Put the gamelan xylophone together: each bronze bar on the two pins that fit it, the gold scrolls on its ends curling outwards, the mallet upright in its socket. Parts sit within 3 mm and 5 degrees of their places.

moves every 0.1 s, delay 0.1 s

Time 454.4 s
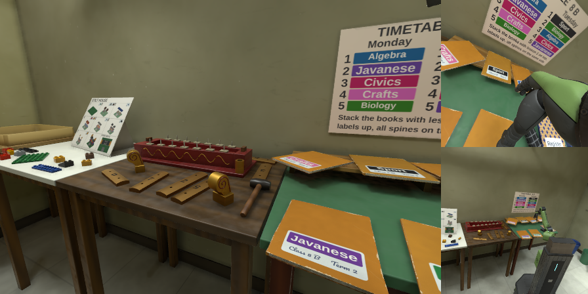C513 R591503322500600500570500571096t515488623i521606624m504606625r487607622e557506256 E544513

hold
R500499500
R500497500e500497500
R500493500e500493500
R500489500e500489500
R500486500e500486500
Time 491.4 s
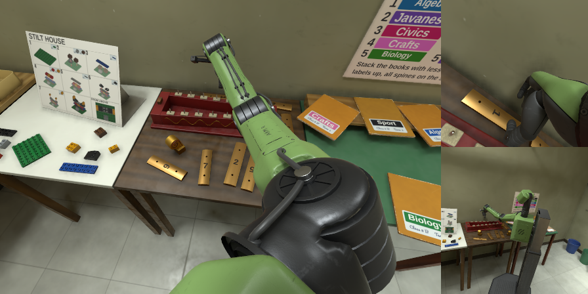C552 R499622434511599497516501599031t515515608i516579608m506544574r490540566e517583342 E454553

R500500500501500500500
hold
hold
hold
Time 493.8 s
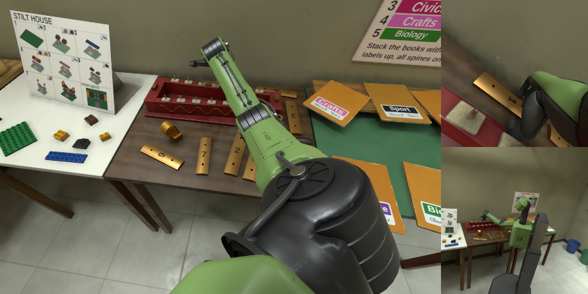C552 R499622429513599499516499599027t515519608i516579608m506544574r490540566e520588339 E454553

R498501488t501493500
R498501491500500499500t501493500
R499501496
R500500504500500500500t500494499
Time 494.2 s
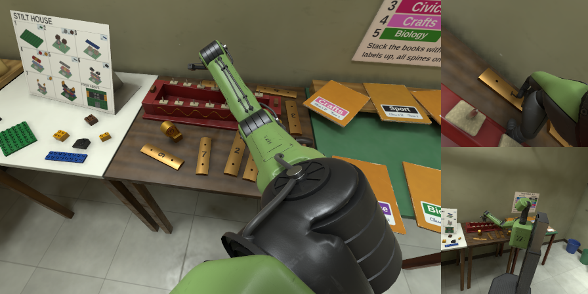C553 R498622425514599499516499599030t516517608i516579608m506544574r490540566e522591337 E454553

R501500511500500501500t500494499
R502499514500500502500t500498499
R503499515t500502500
R503499515500499502500t500503500
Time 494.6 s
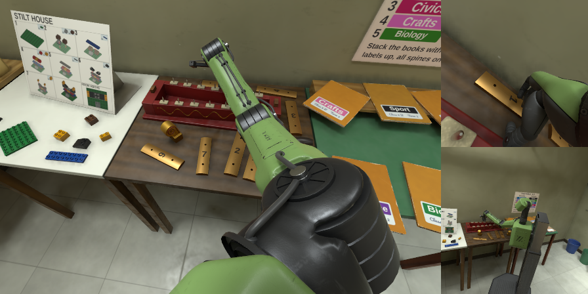C552 R499622430512599498516499599035t516512608i516579608m506544574r490540566e520588339 E454553

R502500513
R501500508500500501500
hold
hold
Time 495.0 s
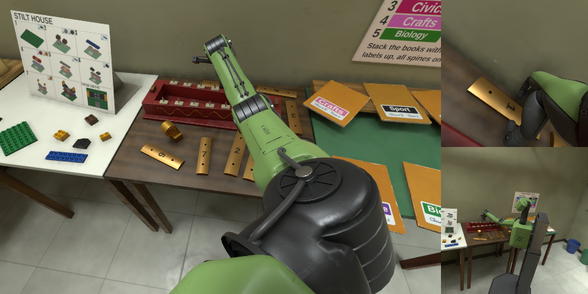C552 R500622435510599498515500599032t516515608i516579608m506544574r490540566e517583342 E454553

hold
R500502499
R500508500e500509500
R500515500e500516500
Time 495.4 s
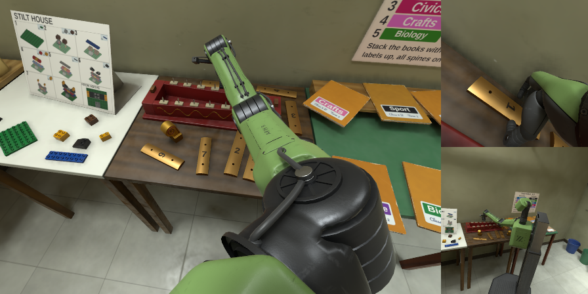C552 R500623434511599498516500599032t516515608i516579608m506544574r490540566e517583342 E454553

R500516500e500517500
R500510500e500511500
hold
Ri500500501
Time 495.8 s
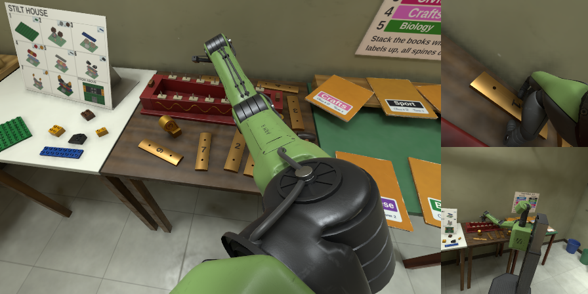C552 R500622435510599499516500599032t516515608i516579608m506544574r490540566e517583342 E454553

hold
hold
R499503498
R499503496
R499503494
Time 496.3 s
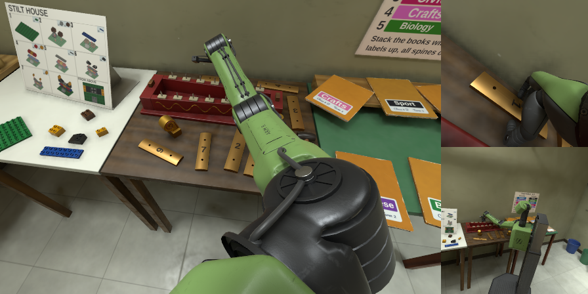C552 R500622435511599499516499599032t516515608i516579608m506544574r490540566e517583342 E454553

R499503494499500499500
R499503494i500499501
R499503495
hold
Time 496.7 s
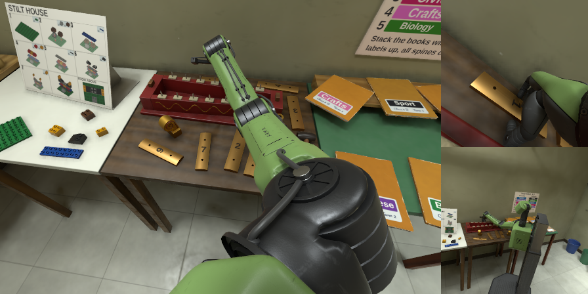C552 R499622432512599499516499599032t516515608i516579608m506544574r490540566e518585341 E454553

hold
R500503501
R500503503
R500503505
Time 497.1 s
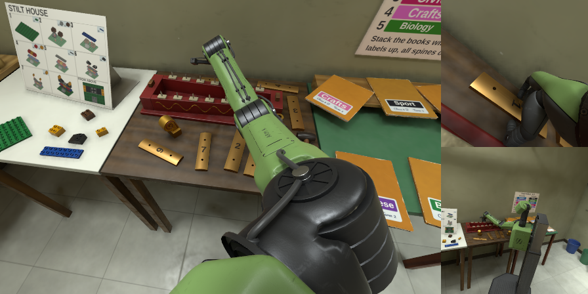C552 R499622432512599499516499599031t516515608i516578608m506544574r490540566e518585341 E454553

R500503506500500501500
hold
hold
R500499500
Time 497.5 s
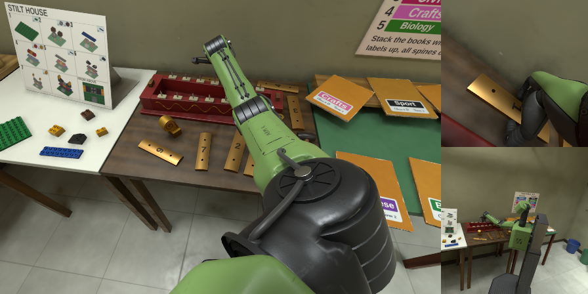C552 R499623434511599498516500599032t516515608i516578609m506544574r490540566e517584342 E454553

Ri500500499
hold
R500503500
R500507500e500506500
R500508500e500508500
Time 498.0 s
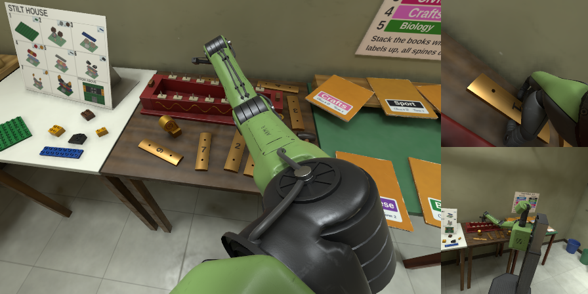C552 R499623434511599499516500599032t516515608i516578608m506544574r490540566e517584342 E454553

Re500505500
hold
Ri500501501
hold
Rt501500500
hold
R500505500
R500506500e500504500
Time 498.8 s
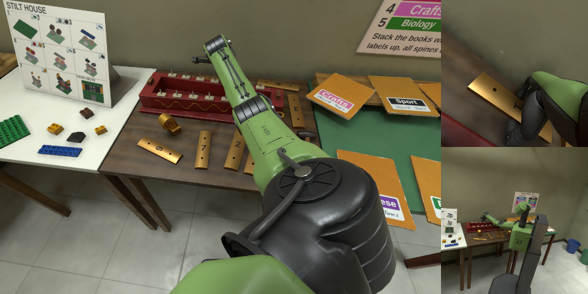C552 R499622434511599499516499599031t516515607i516578608m506544574r490540566e517584342 E454553

hold
hold
hold
Rt501503499i500497500
Rt501505499i501496500
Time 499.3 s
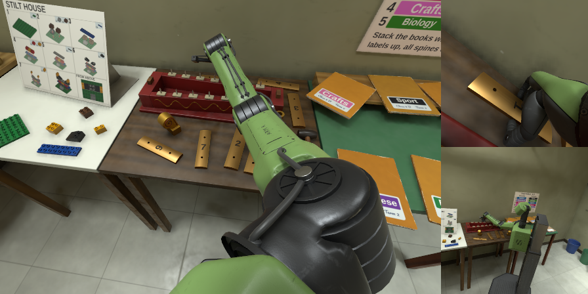C552 R499621434510599499516499599031t516515607i516578608m506544574r490540566e517583342 E454553

hold
Rt501505500i501495501
Rt500499500i500495501
Rt500499500i500500501
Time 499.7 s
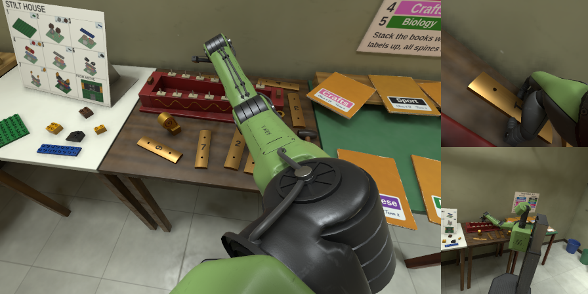C552 R499621435510599500516499599025t516519606i517575607m506544574r490540566e517583342 E454553

Rt500507498i501493498m500500498r500500498
R500505498t501517496i502486495m500500497r500500497
Rt502522493i503480492m500500497
Rt502521494m500500497r500500497
Ri504480492m500500497r500500497
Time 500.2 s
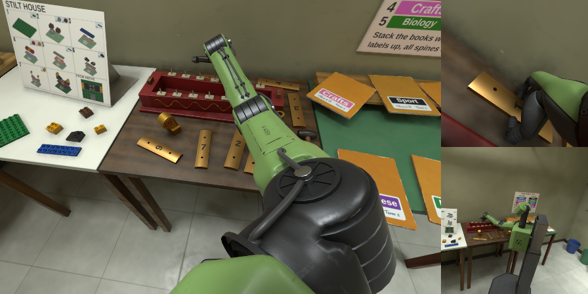C552 R499621434511599499516499599023t516521606i517574607m506544572r490540564e518584342 E454553

Rm500500497
Rm500500497r500500497
hold
R500502500t502521492m500500497r500501497e499498500
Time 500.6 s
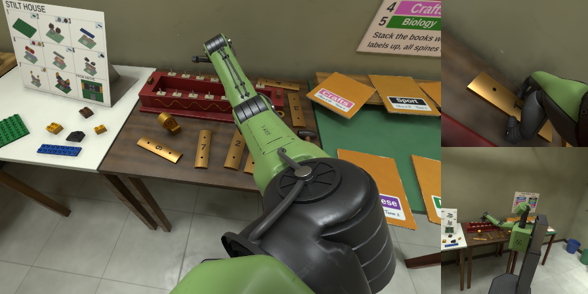C552 R499621434510599499516499599023t516521606i518574607m506544568r490540560e517583342 E454553

R500497500e499492500
R500489500m500500497r500501498e499486500
R499480500e500481500
R499470499i502479490m500501498r500501499e500477501
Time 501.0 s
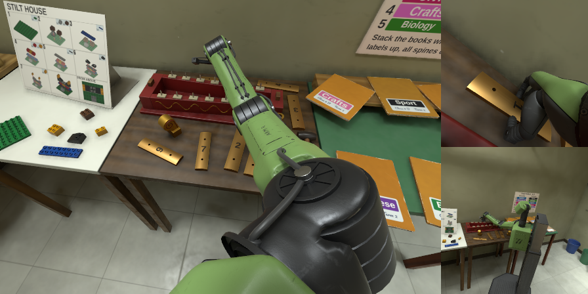C553 R500624433511599498516500599023t517521607i518574608m506544565r490541557e517584341 E454553

R499463499e500474502
R500467500e500475502
R500474500r500501499e499477501
R500477499e500478500
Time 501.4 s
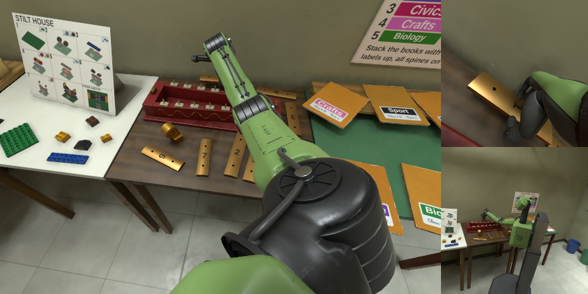C553 R499621434511599499516500599023t517521607i517574608m506545563r490542557e518583342 E454553

R500475499e500477500
R500472499e500476501
R500474499e499477501
R499476499e500478500
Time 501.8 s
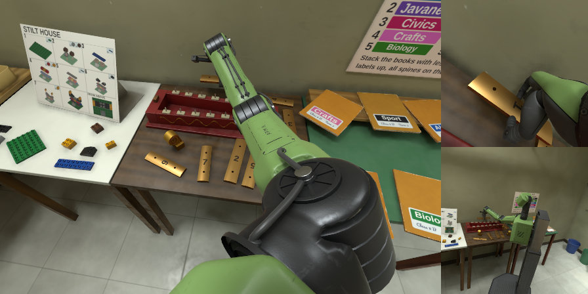C553 R500621434511599498516500599023t518521607i517573608m506545563r490543556e518583342 E454553

R499475499e500477500
R500474499e500477500
R500473498e500477501
R500474498e500477501
